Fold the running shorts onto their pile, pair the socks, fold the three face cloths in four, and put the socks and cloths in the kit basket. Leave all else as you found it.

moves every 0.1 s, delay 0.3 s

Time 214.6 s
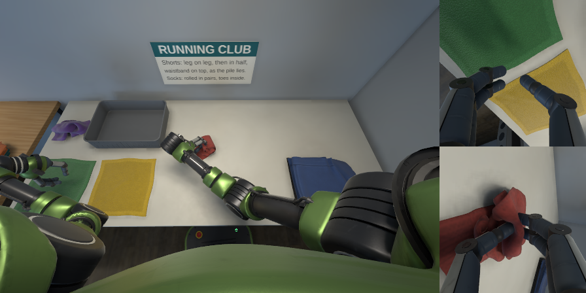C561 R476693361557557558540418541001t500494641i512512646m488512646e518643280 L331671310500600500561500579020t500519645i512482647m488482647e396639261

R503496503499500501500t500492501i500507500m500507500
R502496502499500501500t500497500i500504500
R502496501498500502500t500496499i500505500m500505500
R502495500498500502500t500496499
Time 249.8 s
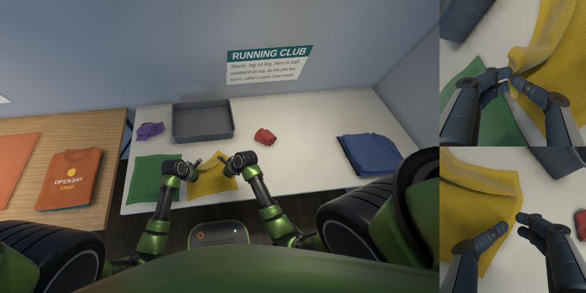C561 R510710341494585553560461570013t500484645i512514647m488515647e554654243 L462712336495584553573540444000t500506641i512491645m488491644e440654230

R500498516491499499500t500496500i500504500m500504500 L498499518490500499500
R500499516491499498500t500497500i500504500m500504500 L498500517491500499500
R500500516492498498500t500496500i500504500m500504500 L499502516491500499500
R500500516492498499500t500496500i500504500m500504500 L498504515491499499500
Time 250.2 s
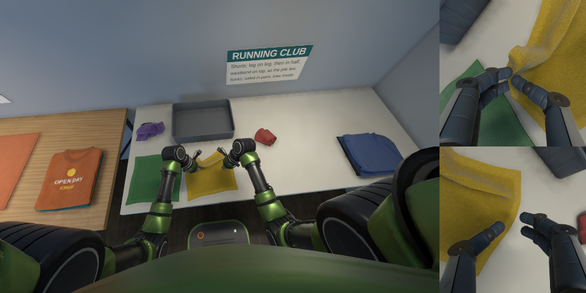C561 R510709347496591541560469574023t500479645i512519647m488519647e550654255 L461712343496591541573531440000t500506641i512491644m488491644e442654244

R500501515493498499500t500495500i500505500m500505500 L498506515491499499500
R500502514493499499500 L498508514491500499500i500520490
R499503514493499498500t500496500i500505500m500505500 L499510514492500499500
R499504514493498499500t500497500i500504500 L499512514492500499500
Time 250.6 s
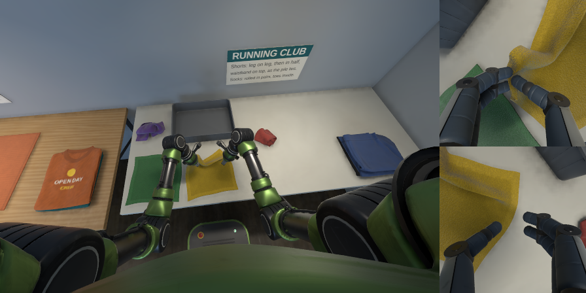C561 R510709352497595532558475578031t500475645i512523647m488523647e547653266 L461712348497595532574524437000t500506641i512492644m488491644e443652256

R499505514494498499500t500495500i500505500m500505500 L499513513492500499500
R500505513494498499500 L498514512493500499500
R500505512495498499500t500495500i500504500m500504500 L498514511494500499500
R500504510496498499500i500504500m500504500 L499513509494500499500
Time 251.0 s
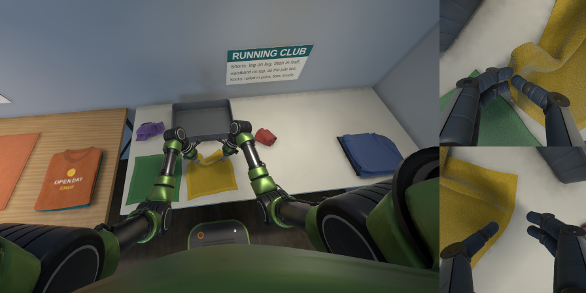C561 R510711358498597523556483581042t500470645i512529647m488529647e544650276 L460716354498598520574515435000t500506641i512492644m488491644e443650268

R500504508t500497500 L499510507
R500503506498499499500 L500508504497500500500
hold
L500501500499500500500
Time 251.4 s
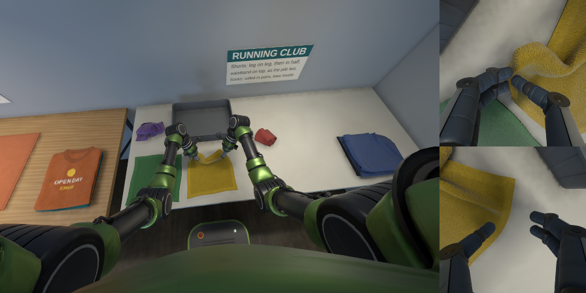C561 R510713362498599516554488583051t500465645i512533647m488534647e543647284 L460722358499599512574509434000t500506641i512492644m488491644e443645278

hold
hold
hold
R496500499500497500500 L499498497501498500500
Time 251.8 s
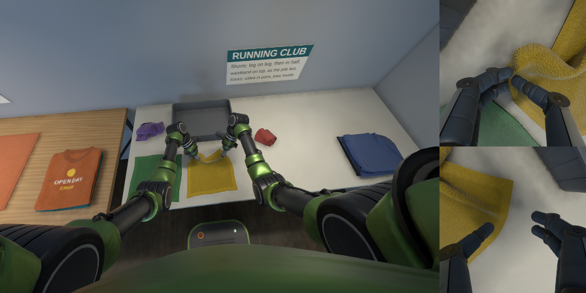C561 R510714364499599514553489584054t500464645i512535647m488535647e542646287 L460724359499600509574507434000t500506641i512492644m488491644e443643282

R492501498501494499500t500501500i500499500m500499500 L498497496501496500500
R486503497501489498500 L496496494502494499500
R483504496501486497500 L495494493502492499500
R480506497501485497500t500504499i500497499m500496499 L493493491503491499500
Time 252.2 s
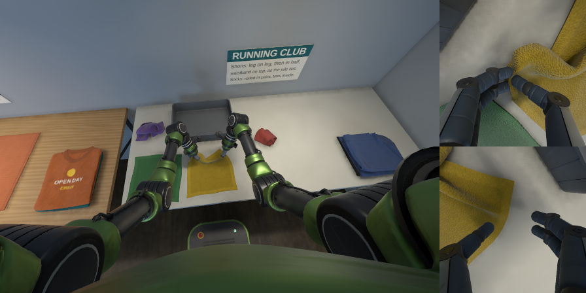C561 R509714364499599514551489585054t500464645i512535647m488535647e542646287 L459724359499600509575507434000t500506641i512492644m488491644e443644282

R480508497500485497500t500501500i500499500m500499500 L493492491503490499500
R482512498499487497500t500504500i500496500m500496500 L493493491503490499500
R485514499499489498500t500500501i500500501m500501500 L494493491502489499500m500520490
R489518499498493498500 L495493492501490499500
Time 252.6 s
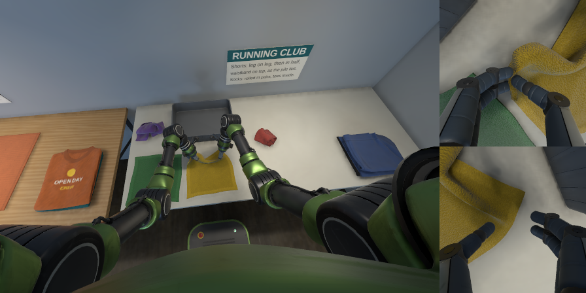C561 R503716363500599515536486592050t500466645i512533646m488533646e538645289 L457722356499599512581508442000t500506641i512492644m488491644e442646276

R493520501496497499500i500501500m500501500 L495494493500491499500
R496520501495499499500 L496495495500493499500
R498517502495500500500 L497496496500494499500
R499513501496500500500
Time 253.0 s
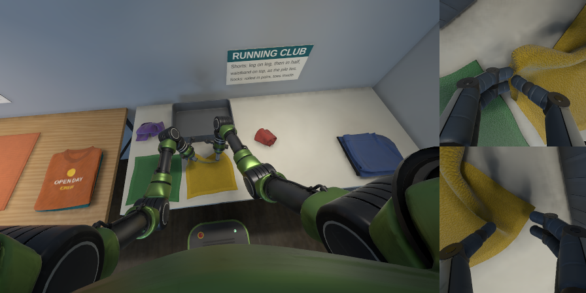C561 R499721363501599513525487596049t500467646i512532647m488533647e534641294 L456720354499599514587508452000t500506641i512492644m488491644e441649269

R500510501496500500500 L499498498500498500500
L500499498500499500500
R501505499t500499500
hold
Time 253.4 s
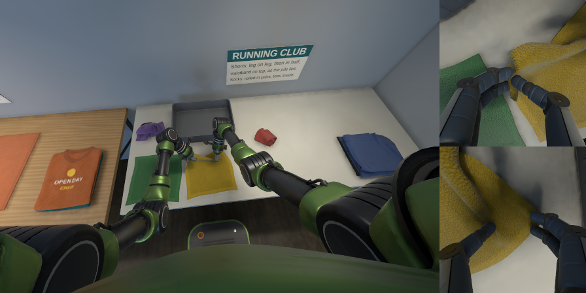C561 R497728364501600506524493597049t500466646i512533647m488533647e530635303 L454718353499599514591507459000t500506641i512492644m488491644e441650267

hold
hold
R501504498
Rt500508499i500493499m500493499
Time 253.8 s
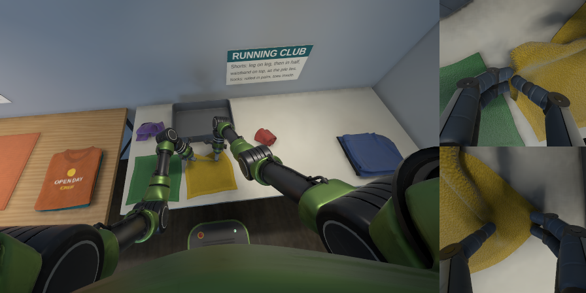C561 R497728364501600504523496597049t500467645i512533647m488533647e529632308 L454718353499599514591507460000t500506641i512492644m488491644e441650267

R500504497t500520495i500484496m500484496
R500504497503501499500t500531489i500475493m500475493
Rt500530488i500475492m500476492
R501501497t500517494i500484496m500484496
R501499497502500500500t500503502i500494500m500494500
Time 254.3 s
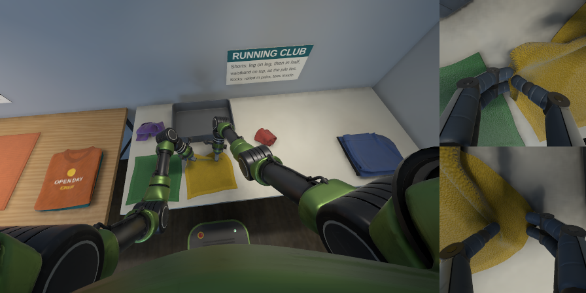C561 R497729364501600504524496597028t500478642i512523645m488523645e529632308 L454718353499599514591507460000t500506641i512492644m488491644e441650267

Rt500497505i500500503m500497502
R500500497t500494505i500504503m500501502
R500500497t500488506i500509504m500508503
R500500497501500500500t500484506i500513504m500512504
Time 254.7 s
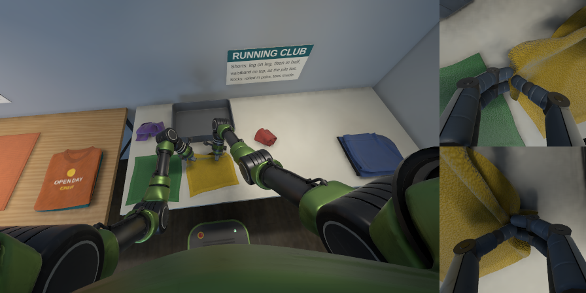C561 R497729363502600506524493597000t500497637i512506641m488508642e530634304 L454718353499599513591507460000t500506641i512492644m488491644e441650266

Rt500487506i500511504m500510504
R501502497t500488505i500509503m500507503
R501503496t500492503i500504501m500503501
Rt500502500i500494498m500494498
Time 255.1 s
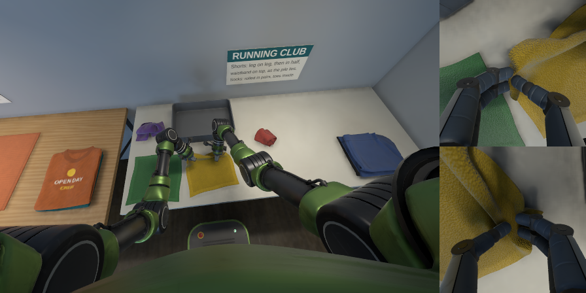C561 R497729363502600507524493597007t500489642i512512644m488513645e530635303 L454718353499599514591507460000t500506641i512492644m488491644e441650267

R500504495501500499500t500510496i500487495m500487495
Rt500519491i500479492m500480492
R501503497t500523487i500478490m500478490
R501501498501500500500t500518490i500483493
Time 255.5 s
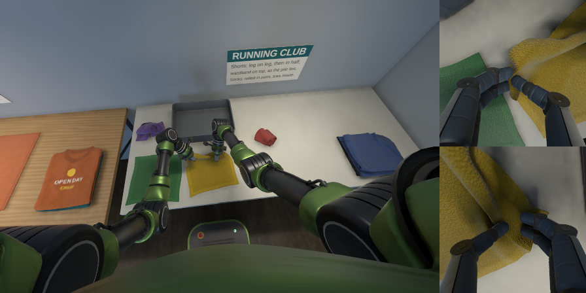C561 R497729363502600508524492597012t500487643i512517646m488516646e530636303 L454718353499599514591507460000t500506641i512492644m488491644e441650267

R501500497m500485493
R500499497501500500500t500513493i500487494m500487494
R500499497i500487494m500487494
R500500497501500500500t500513493i500486494m500486494
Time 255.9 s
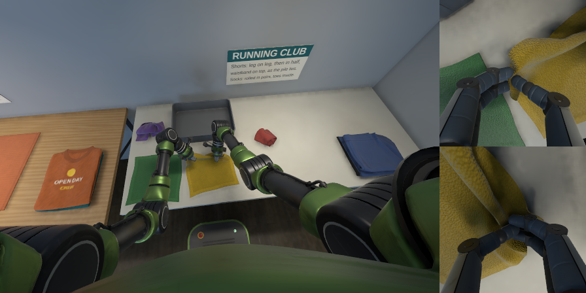C561 R497730361503600509524491597000t500501637i512503641m488503641e530637301 L454718353499599513591507460000t500506641i512492644m488491644e441650266

Rt500514492
Ri500486493m500485493
Rt500515491i500485492
Rm500485492
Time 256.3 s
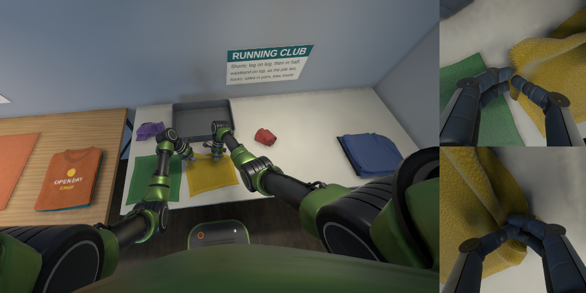C561 R497730361503599510524490597000t500501638i512502642m488502642e531638300 L454718353499599514591507460000t500506641i512492644m488491644e441650266

Rm500485492
Rt500515490
Ri500485492
hold
R500500498t500514492i500487493m500486493
R500499498499500501500t500509496i500491496m500491496
R500497499496500501500t500507497i500492497m500492497
R501495500494500502500t500502500i500496499m500496499
R501494500493500502500t500492504i500505502m500505502
R501493500494500501500t500485506i500511503m500511503
R500492500496500501500
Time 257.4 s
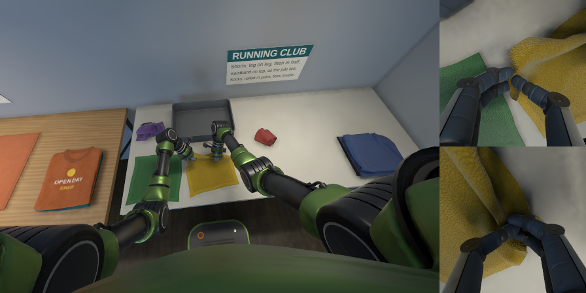C561 R497729361502600508524491597000t500501639i512502643m488502643e531638300 L454718353499599514591507460000t500506641i512492644m488491644e441650267

R500491500t500486504i500511502m500511502
R502491499499501500500t500494501i500506501m500505501
R503492499t500493500i500507500m500507500
R503492500500502500500t500496500i500504500m500503500
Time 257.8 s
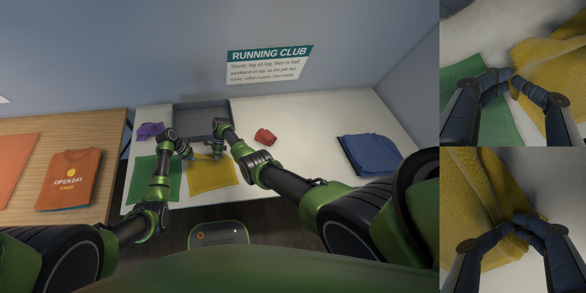C561 R497728361501600501524499597000t500492643i512508645m488509645e530634304 L454718353499599513591507460000t500506641i512492644m488491644e441650266

R503492500501502500500t500494500i500506500m500506500
R503492501501503501500i500504500
R504492501501503501500t500495500i500506500m500506500
R505492501501504500500i500504500m500504500
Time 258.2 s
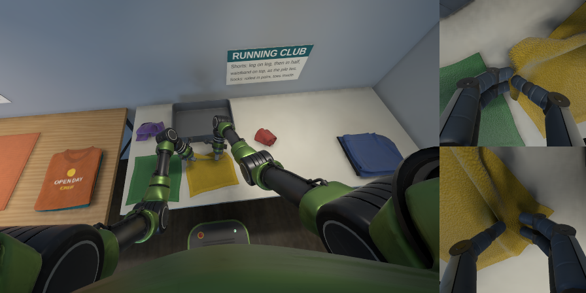C561 R497725361500600500525500597021t500481645i512518646m488518647e531635304 L454718353499599513591507460000t500506641i512492644m488491644e441650266

R506492502502504500500t500495500i500505500m500505500
R506492502503505500500
R506492502504505501500t500495500i500505500m500505500
R506492502504505501500
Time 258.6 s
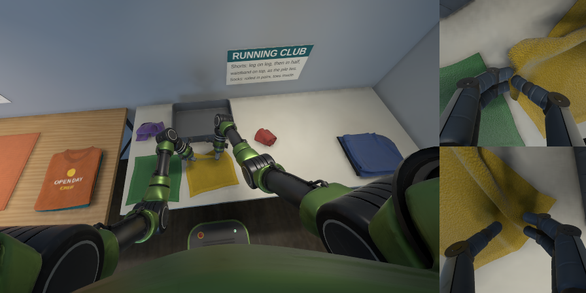C561 R498722362500600501529499596031t500475646i512524647m488524647e532637301 L454718353499599513591507460000t500506641i512492644m488491644e441650266

R507493502504505501500t500495500i500505500m500505500 L500499499
R506493502504505501500
R505495502504504501500t500497500i500503500m500503500
R504496501503503500500m500502500
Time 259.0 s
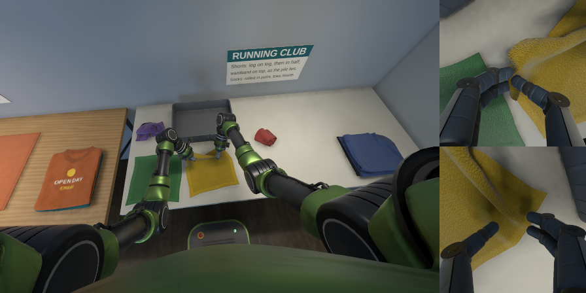C561 R500719363499600505535495594041t500470646i512529647m488529647e535640298 L454718353499599513591507460000t500506641i512492644m488491644e441650266

R503497501502502500500
hold
hold
hold
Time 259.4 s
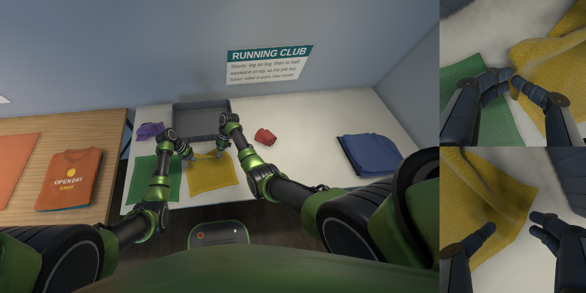C561 R502718364499600510540491591048t500467646i512532647m488532647e537642294 L454718353499599513591507460000t500506641i512492644m488491644e441650266

R499500500500504500500
R498500502500508501500t500501500i500499500m500499500
R496500505500513501500t500505499i500496499m500496499
R496501507500516501500t500503500i500497500m500497500
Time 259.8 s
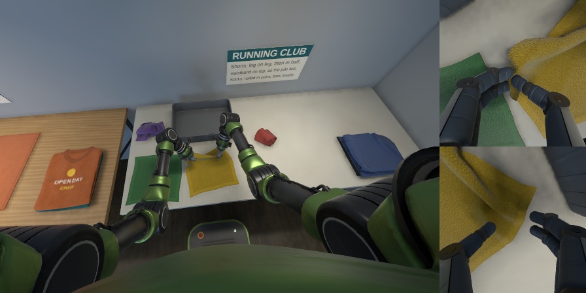C561 R503717364499599511541491591049t500466646i512532647m488533647e537642294 L454718353499599513591507460000t500506641i512492644m488491644e441650266

R495502508499518501500t500507499i500494499m500494499
R495505508499518501500t500501500i500498500m500498500
R495509510499518501500t500505499i500496499m500496499
R496514511498516501500t500499501i500500501m500500501
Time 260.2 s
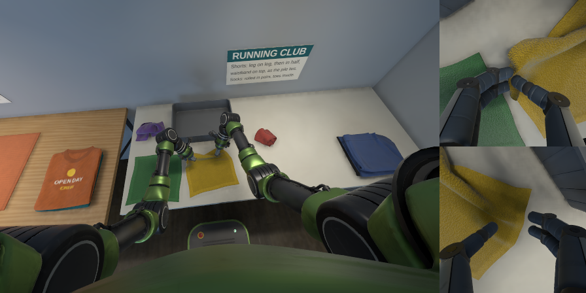C561 R501718367500599510555491583043t500470645i512530646m488530646e537642295 L454718353499599514591507460000t500506641i512492644m488491644e441650266

R497519509496511501500
R498522506495505500500
R499520503495501500500t500499500
R500515501496500500500
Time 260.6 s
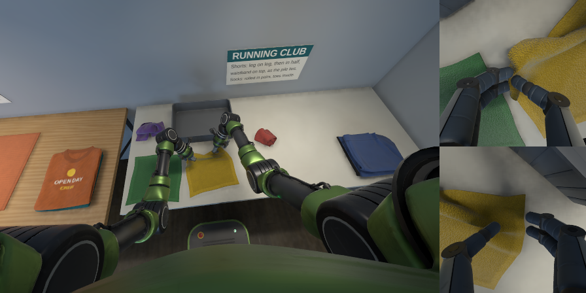C561 R500722370501600508571494570038t500472645i512527646m488527646e536640298 L454718353499599514591507460000t500506641i512492644m488491644e441650266

hold
R501502498499500500500
hold
hold
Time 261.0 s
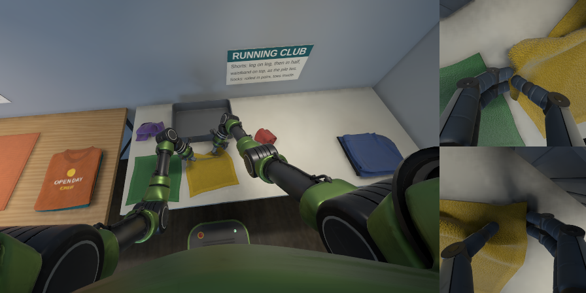C561 R499729372501600501573498568040t500471645i512528647m488528647e534632309 L454718353499599513591507460000t500506641i512492644m488491644e441650266

hold
R500501497i500499499m500499499
Rt500506499i500494499m500494499
R499501496t500517495i500486496m500486496
R499501496t500527489i500479493m500479493
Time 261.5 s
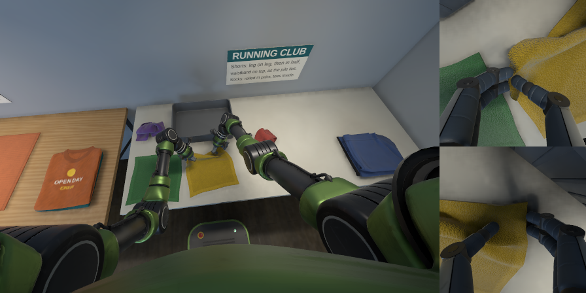C561 R499729372501600501573499568039t500471645i512528647m488528647e533630311 L454718353499599514591507460000t500506641i512492644m488491644e441650266

R499500496t500529486i500476491m500476491
R499499497t500518492i500483495m500483495
R499499496t500508499i500491499m500490498
R499499497t500504501i500495500m500494500
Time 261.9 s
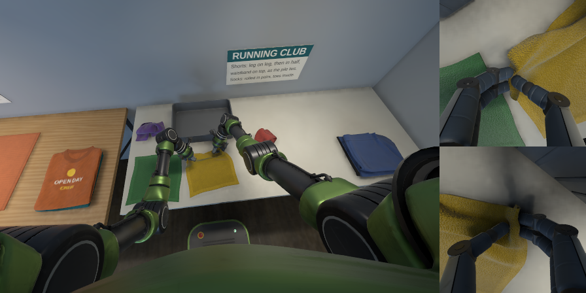C561 R499729371501600501573499568005t500491639i512512642m488513642e533630311 L454718353499599513591507460000t500506641i512492644m488491644e441650266

R499499497t500503501i500496500m500496500
R498499497t500502501i500496499m500496499
R498499497t500500501i500497499m500497499
R498499496t500501501i500496499m500496499
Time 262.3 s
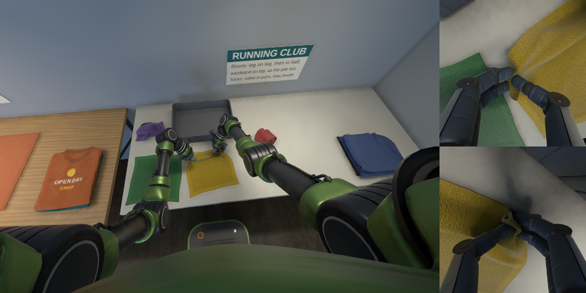C561 R498730370501600501573498568000t500492640i512510644m488510644e533631310 L454718353499599513591507460000t500506641i512492644m488491644e441650266

Rt500502500
R499499496t500505499i500493498m500493498
R499500496t500512494i500486494m500486494
R499500496t500516491i500483492m500483492
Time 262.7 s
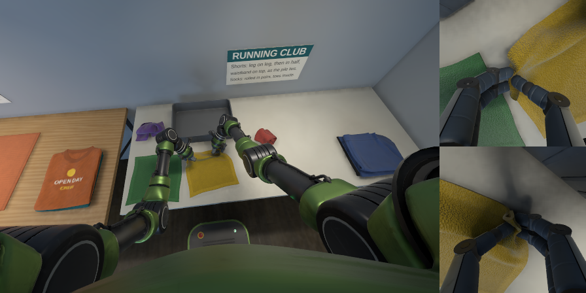C561 R497729370501600501573499568001t500492641i512511645m488510645e533631309 L454718353499599513591507460000t500506641i512492644m488491644e441650266

R498500497t500521488i500479490m500479490
R498500497t500521487m500479489
R498499497t500521487i500480490
R499499497i500480490
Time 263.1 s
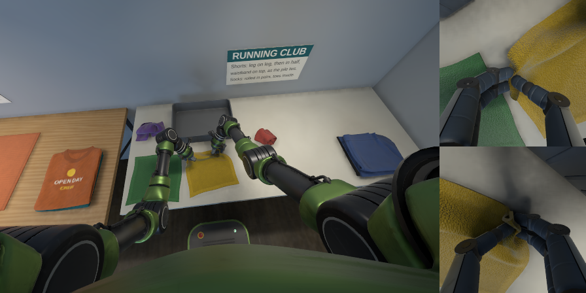C561 R497730369501600501573498568000t500493641i512509644m488509645e533632308 L454718353499599513591507460000t500506641i512492644m488491644e441650266

Rt500521487
hold
hold
R502495499501501501500 L501499499500499500500
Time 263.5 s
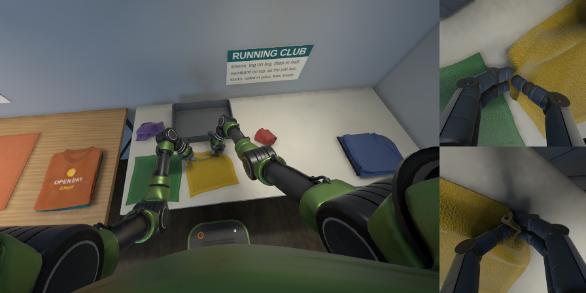C561 R496730369501600501573498568000t500494641i512508644m488509645e532632308 L454718353499599513591507460000t500506641i512492644m488491644e441650266

R504489499503501501500 L501498500
R508482499505502502500 L501497500501498501500
R510478499506502502500 L502496500502498501500
R511475500507502503500 L502496499503498501500
R511474500508503503500 L503496499503498501500
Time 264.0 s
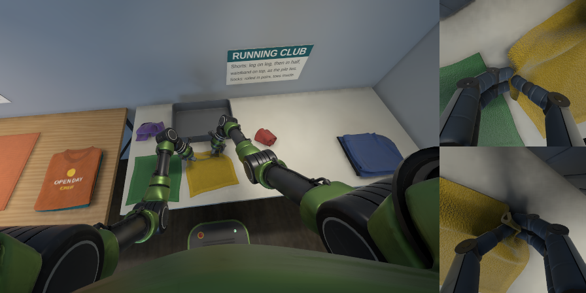C561 R497728369500600503573498568000t500494641i512508644m488508645e534635305 L454718353498599513592507460000t500506641i512492644m488491644e441650266

R511476499509503503500 L503495499504497502500
R510478498510503504500 L503495499504497502500
R509481496511503504500 L503495496506497502500
R509484492511503504500 L504494493507497502500
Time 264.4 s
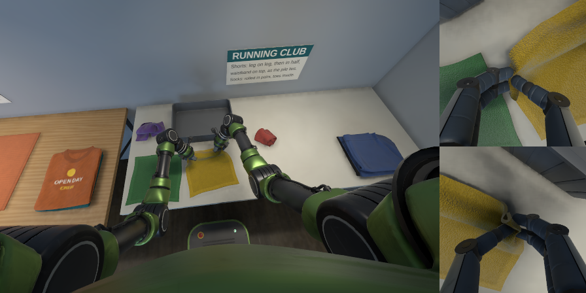C561 R500719369497599512576494565000t500494641i512508644m488508645e538642294 L455717353497599517592509463000t500506641i512492644m488491644e441651264

R508487486511503504500 L505494487509497502500
R508489480511503504500 L505494483510497502500
R508491475511503504500 L505494478511497502500
R507492473511503504500 L505494477512497502500
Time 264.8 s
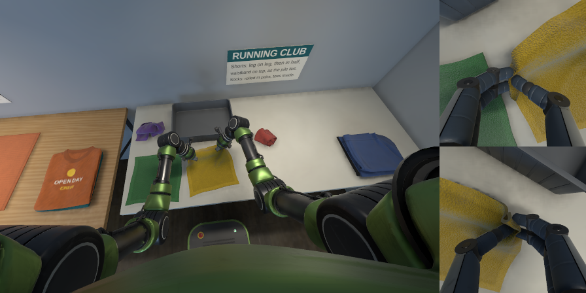C561 R503712368493597525578490561000t500494641i512508644m488508645e543648283 L456715352493597524593514467000t500506641i512493644m488491644e442652259

R506494475509502503500 L505495477511497502500
R505497478508502503500 L504496480510498502500
R503499482506501502500 L503497484508499502500
R502500486505501502500 L502498488506499501500
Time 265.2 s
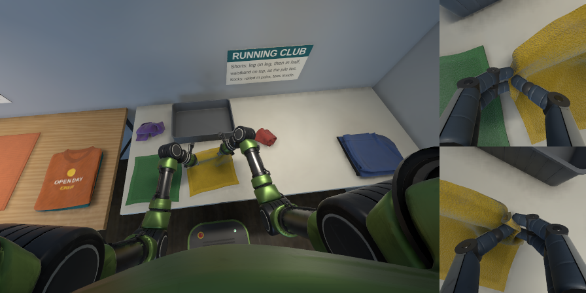C561 R506709360489592538581486557000t500494641i512508644m488508645e547653267 L458713346490593536594520473000t500506641i512493644m488491644e442654246

R501499492 L501498493504499501500
L500499496
L500499499501500500500
R501500499
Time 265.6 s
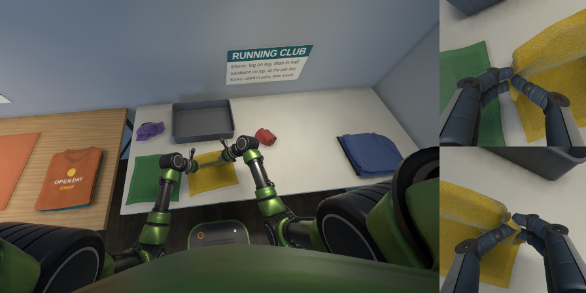C561 R507709355488589545582484554000t500494641i512507644m488508645e550654257 L459712341488589544594524477000t500506641i512493644m488491644e441654235

hold
hold
R502500493502500500500 L501500494502500501500
R503501487505500501500 L503501488505499501500
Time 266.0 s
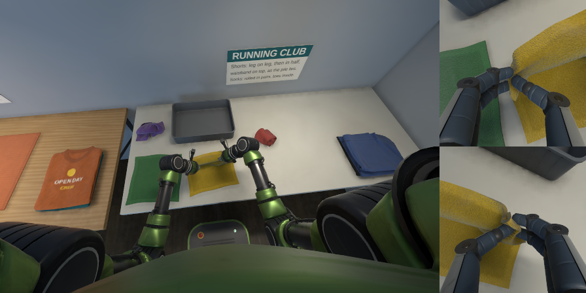C561 R507709354487588545582484554000t500494641i512507644m488508645e550654255 L459712340488588545594525477000t500506641i512493644m488491644e441654233

R506503479508500502500 L505503481508499501500
R507504474510500503500 L506504476510498502500
R508506471511500503500 L506504475511498502500
R509508471511501503500 L506505475511499502500
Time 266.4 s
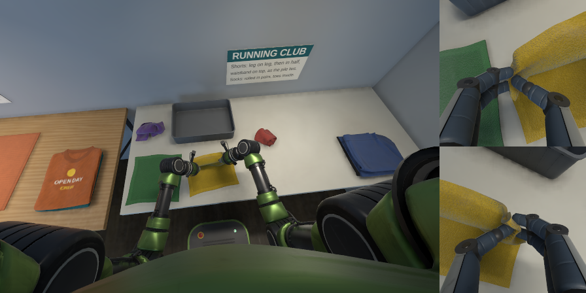C561 R507709351487587548583483554000t500494641i512507644m488508645e551654252 L460712338487587548594526479000t500506641i512493644m488491644e440654230

R509510473511501503500 L506507476511499502500
R508511474510500503500 L505508476510499502500
R508512474509500502500 L505509477510500502500
R508514474509500502500 L505511478509500502500
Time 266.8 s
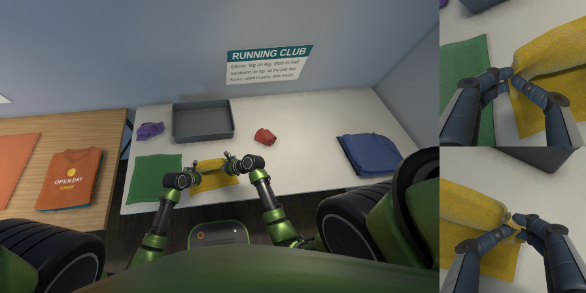C561 R510711343484579559583479551000t500494641i512507644m488508645e555653238 L462714331484579559594531484000t500506641i512493644m488491644e437651219

R507516475508500502500 L505513479508500502500i500519490
R507518477507500502500 L505514481507500502500
R506518480506500502500 L504514483506500502500
R505518483505500501500 L504513486505500501500
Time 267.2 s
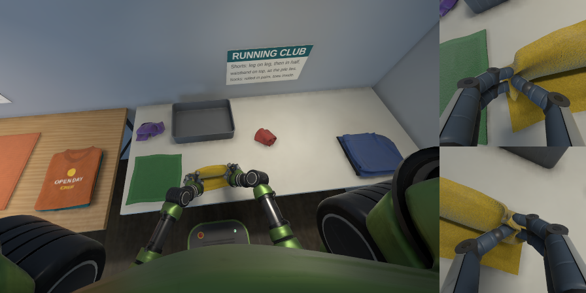C561 R512716334482571568584476548000t500494641i512507644m488508645e558650225 L464717323482571567593535488000t500506641i512493644m488491644e431648209

R504515487504500501500 L503512489504500501500
R503512490503500501500 L502509492503500501500
L501506495
hold
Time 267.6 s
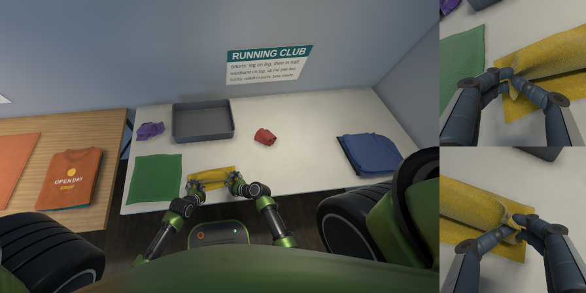C561 R514722327480566573585474547000t500494641i512507644m488508645e560647218 L465722317480566573592538491000t500506641i512493644m488491644e426646207

R501501500
hold
hold
Rt500522487
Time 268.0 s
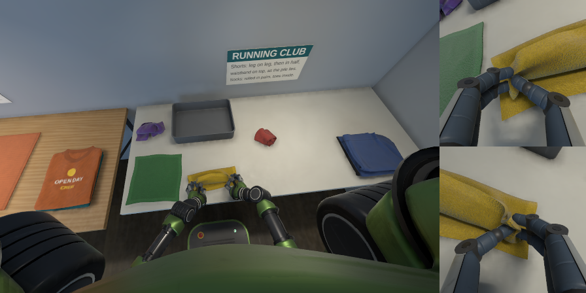C561 R515724325480564574585474546000t500494641i512507644m488508645e560647216 L466723316480564574592538492000t500506641i512493644m488491644e423646207

L499500500
R499496503500501501500 L499497502501499500500
R498493507501502502500 L498494505501499499500
R497488512502503505500 L498491508502498498500
R496486515502504506500 L497489510503497497500
R496486518503505508500 L497489511504496497500
R495489519504506509500 L496490512505496497500
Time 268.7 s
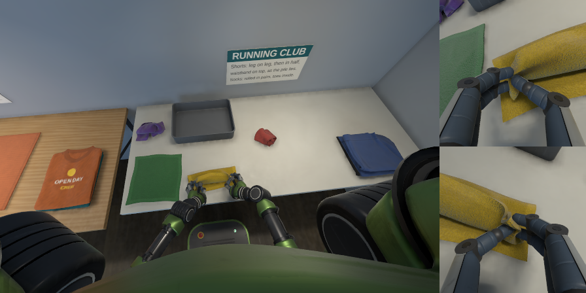C561 R514723326480563575586475545000t500494641i512507644m488508645e560647217 L465722317480564575592538493000t500506641i512493644m488491644e423646206

R495493520504506510500 L495494512505496496500
R496497519504506511500 L495498511505496496500
R496499516505506511500 L496500509504496496500
R497501512505505510500 L497501506504497497500
